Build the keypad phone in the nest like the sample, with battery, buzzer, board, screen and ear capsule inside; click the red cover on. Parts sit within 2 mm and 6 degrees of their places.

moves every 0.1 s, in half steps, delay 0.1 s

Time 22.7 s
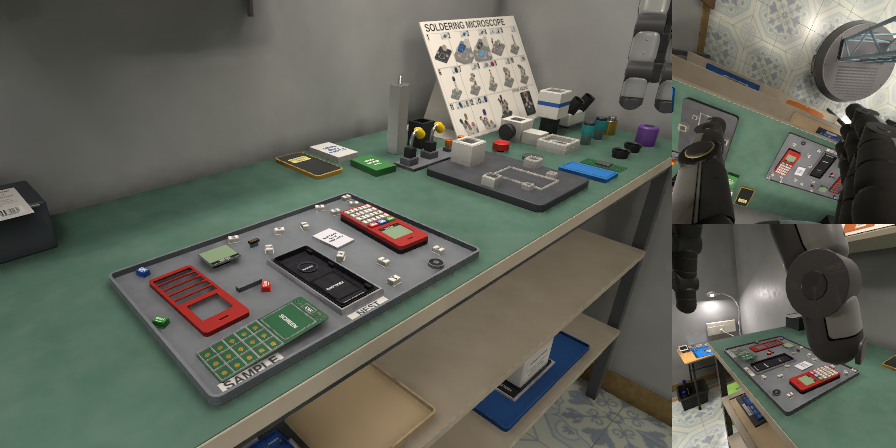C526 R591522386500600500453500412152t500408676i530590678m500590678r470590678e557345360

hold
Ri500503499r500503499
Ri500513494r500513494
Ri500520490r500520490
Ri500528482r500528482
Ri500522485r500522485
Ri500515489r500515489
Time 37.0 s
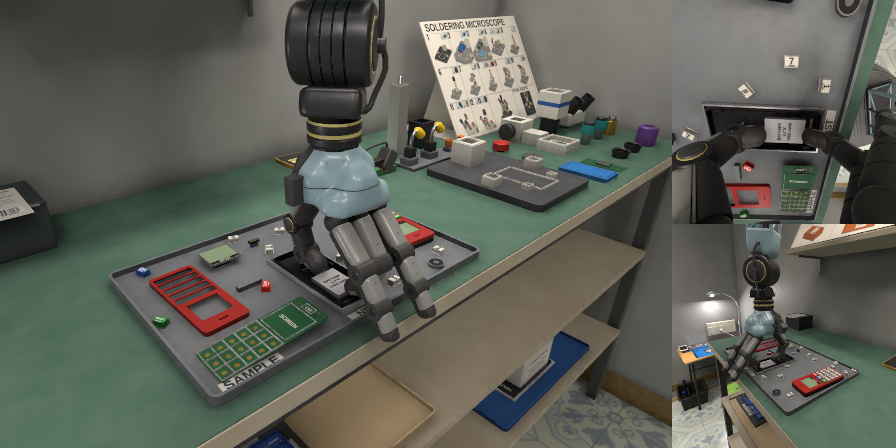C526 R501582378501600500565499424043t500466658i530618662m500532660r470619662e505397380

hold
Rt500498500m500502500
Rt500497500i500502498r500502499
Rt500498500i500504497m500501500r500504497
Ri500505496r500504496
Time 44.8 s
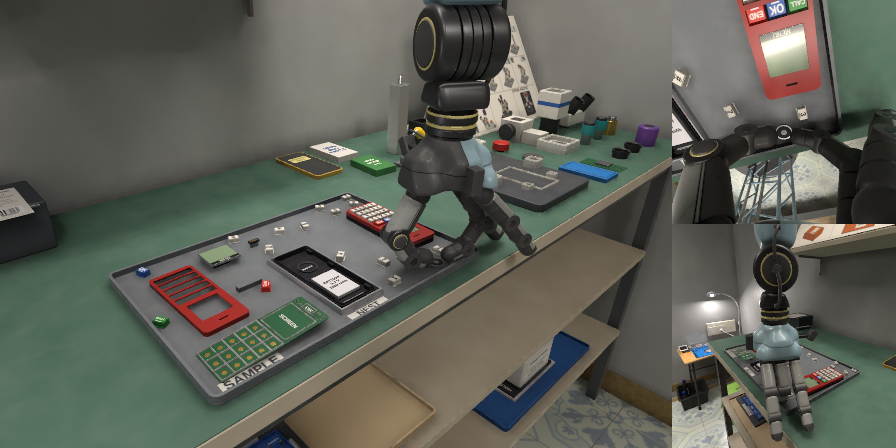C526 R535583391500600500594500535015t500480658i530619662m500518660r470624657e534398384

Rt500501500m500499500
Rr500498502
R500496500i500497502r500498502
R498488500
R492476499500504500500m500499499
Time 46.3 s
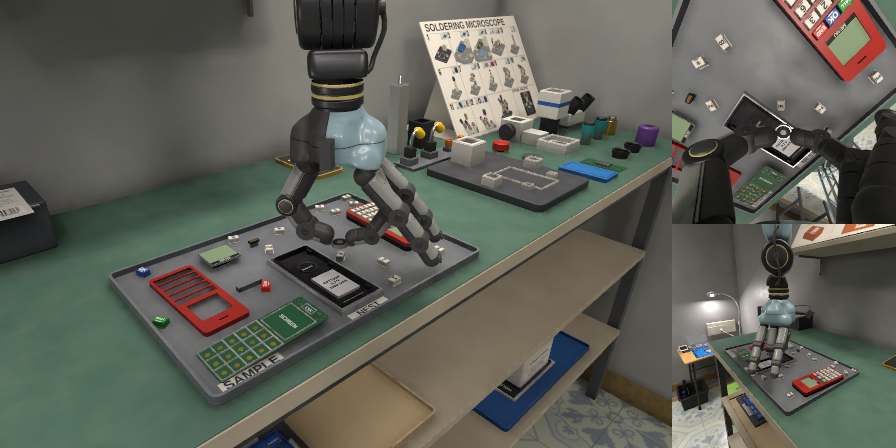C526 R501575389503600499596497473014t500480658i530618662m500517660r470618663e499391377

R470526498500516498500
R490520499500506500500
R498512500
R500506500
R500504500
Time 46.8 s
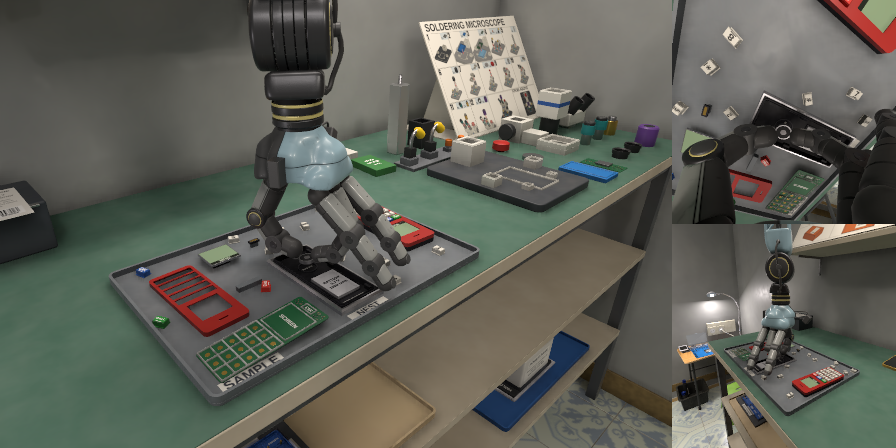C526 R492580388504600498591496459014t500480658i530618662m500517660r470618663e489396374

R500502500
hold
hold
hold
hold
R500504498
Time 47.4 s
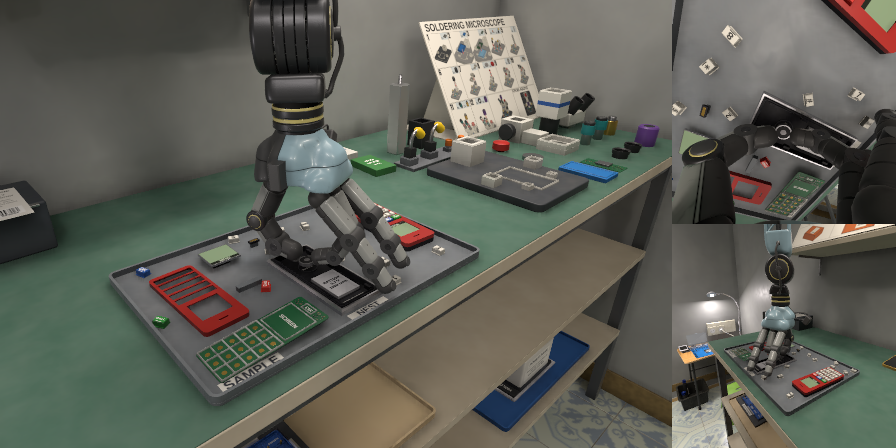C526 R492581388504600498591496459014t500480658i530618662m500517660r470618663e489397374

R500506498
R500506500
Rm500499500
R502502500
Rt500499500m500501500
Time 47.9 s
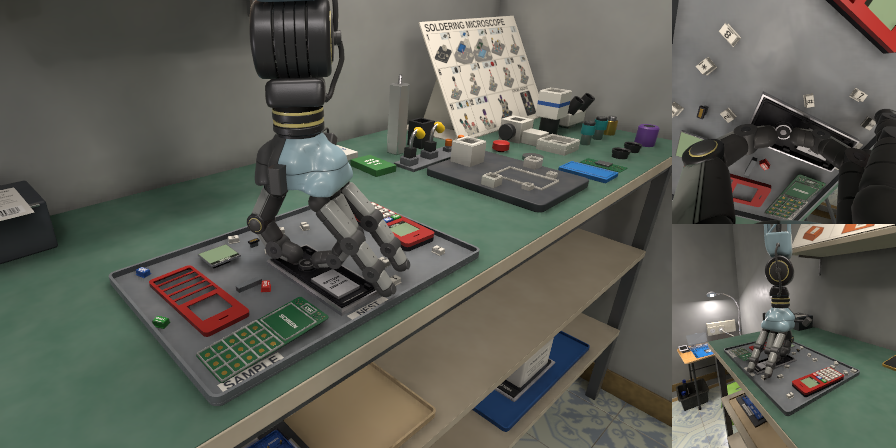C526 R492582388504600498591496459014t500480658i530618662m500517660r470618663e490398375

hold
Rt500498500m500502500
Ri500503498r500503498
Ri500505496r500505496
Ri500505496m500501500r500505496
Ri500504497r500503497
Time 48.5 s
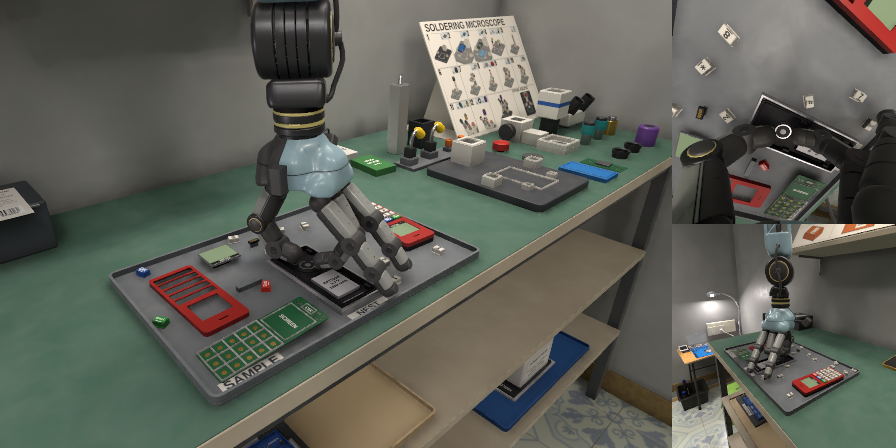C526 R492582388504600498591496459018t500478658i530621660m500519660r470621661e490398375

R500496500r500502498
R500492500i500501499
Rr500504496
hold
hold
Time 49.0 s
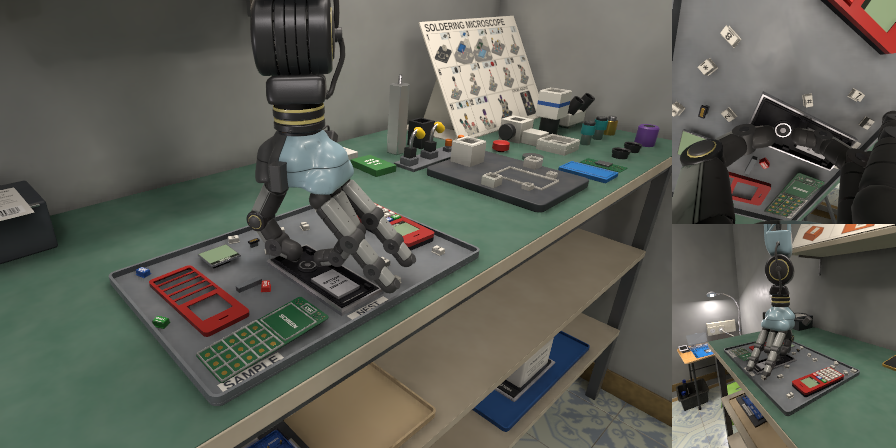C526 R492581388504600498591496459018t500478658i530624658m500519660r470622660e490397375

hold
Rr500503497
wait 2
R500494498t500497500m500504500
R498488498t500493500m500507500
R497480492500504500500t500490500m500510500r500503497
R496474479502508500500t500488501m500511500
R492474453504518500500t500490501m500509500
